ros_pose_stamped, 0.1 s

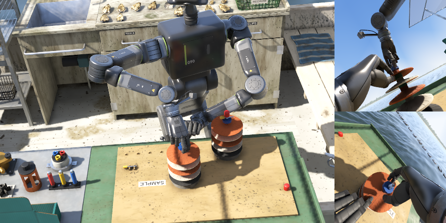R 491 -258 211, -1 -1 -100, 100 -2 -1, 46, tips 15 16 124, 24 77 125, 6 78 125, -9 39 64, -22 39 59. L 438 -223 172, 81 -54 -21, -17 12 -98, 0, tips 15 -40 124, 16 -53 125, 7 -45 63, -10 -43 56, -22 -42 51. Base. Camera 1807 -693 1538, -74 22 -64, 34 94 -8
right_pose: {position: {x: 0.4910, y: -0.2582, z: 0.2114}, orientation: {x: 0.715, y: 0.699, z: -0.005, w: 0.001}}
right_gripper: {position: 0.0463}
right_thumb: {thumb_x: 0.0151, thumb_y: 0.0160, thumb_z: 0.1242}
right_index: {index_x: 0.0235, index_y: 0.0768, index_z: 0.1254}
right_middle: {middle_x: 0.0059, middle_y: 0.0776, middle_z: 0.1254}
right_ring: {ring_x: -0.0094, ring_y: 0.0393, ring_z: 0.0642}
right_little: {little_x: -0.0215, little_y: 0.0391, little_z: 0.0590}
left_pose: {position: {x: 0.4384, y: -0.2233, z: 0.1719}, orientation: {x: -0.365, y: 0.685, z: -0.555, w: 0.297}}
left_gripper: {position: 0.0000}
left_thumb: {thumb_x: 0.0153, thumb_y: -0.0401, thumb_z: 0.1236}
left_index: {index_x: 0.0164, index_y: -0.0531, index_z: 0.1251}
left_middle: {middle_x: 0.0066, middle_y: -0.0448, middle_z: 0.0629}
left_ring: {ring_x: -0.0105, ring_y: -0.0426, ring_z: 0.0558}
left_little: {little_x: -0.0219, little_y: -0.0416, little_z: 0.0511}
base: {forward: 0.0000, left: 0.0000, turn_left: 0.000}

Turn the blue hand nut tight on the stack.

right_pose: {position: {x: 0.4915, y: -0.2584, z: 0.2107}, orientation: {x: 0.573, y: 0.819, z: -0.001, w: 0.000}}
right_gripper: {position: 0.0466}
right_thumb: {thumb_x: 0.0147, thumb_y: 0.0159, thumb_z: 0.1243}
right_ring: {ring_x: -0.0103, ring_y: 0.0397, ring_z: 0.0654}
right_little: {little_x: -0.0214, little_y: 0.0392, little_z: 0.0595}
left_pose: {position: {x: 0.4383, y: -0.2234, z: 0.1702}, orientation: {x: -0.366, y: 0.688, z: -0.552, w: 0.296}}
left_thumb: {thumb_x: 0.0191, thumb_y: -0.0714, thumb_z: 0.1071}
left_index: {index_x: 0.0244, index_y: -0.0192, index_z: 0.1041}
left_middle: {middle_x: 0.0066, middle_y: -0.0448, middle_z: 0.0628}
left_ring: {ring_x: -0.0107, ring_y: -0.0428, ring_z: 0.0555}
left_little: {little_x: -0.0215, little_y: -0.0415, little_z: 0.0511}
base: {forward: 0.0000, left: -0.0001, turn_left: 0.000}
